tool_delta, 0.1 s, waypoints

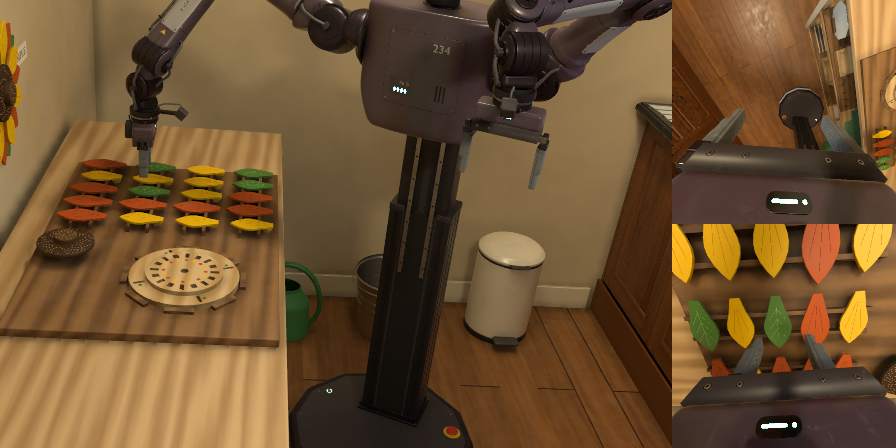R -378 869 1867, 0 100 0, 10 0 -99, 60. L 333 558 1305, 0 100 0, -93 0 37, 110. Base. Camera 980, 5 46 88, 99 -10 0

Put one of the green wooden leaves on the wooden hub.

R501491532500500504500 L499501500500500500500 B500500500
